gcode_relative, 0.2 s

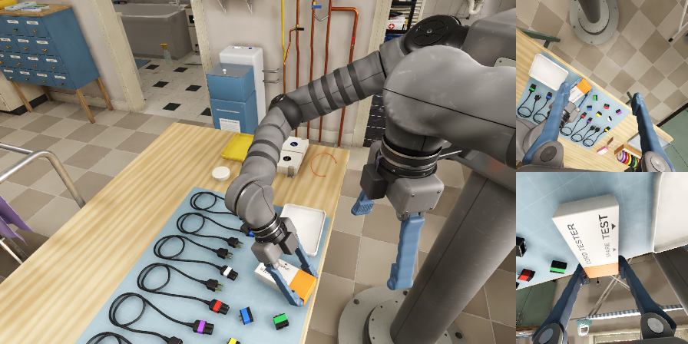R 474 -121 23, -21 45 -87, -91 -42 0, 59. L 416 -15 262, 0 0 -100, 40 92 0, 124. Camera 706 146 662, -36 -67 -65, -85 52 -6

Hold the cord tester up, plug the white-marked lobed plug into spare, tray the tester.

T1 G91 G1 X-0.6 Y-0.9 Z12.6 A0.0 B0.0 C0.3 S44.7
T2 G91 G1 X4.9 Y-1.8 Z-7.7 A-0.8 B0.7 C3.6 S102.0
